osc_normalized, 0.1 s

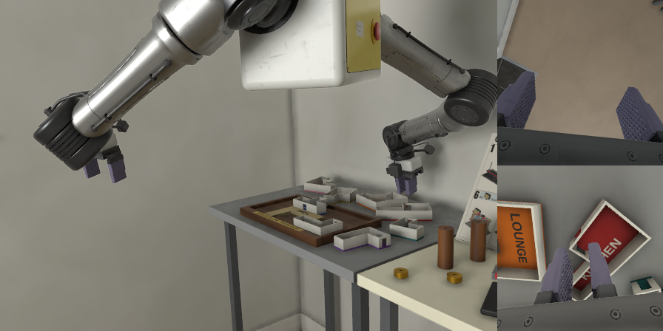R -78 -579 81, -10 -17 -98, -86 52 0, 22. L 561 0 232, 0 -16 -99, -98 18 -3, 94. Base. Camera -282 861 462, 45 -87 -20, -89 -44 -6

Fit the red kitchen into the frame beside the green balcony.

[0.015, 0.011, 0.003, 0.016, 0.008, 0.204, 0.54, 0.000, 0.000, 0.000, 0.000, 0.000, 0.000, -1.00, 0.000, 0.000, 0.000]
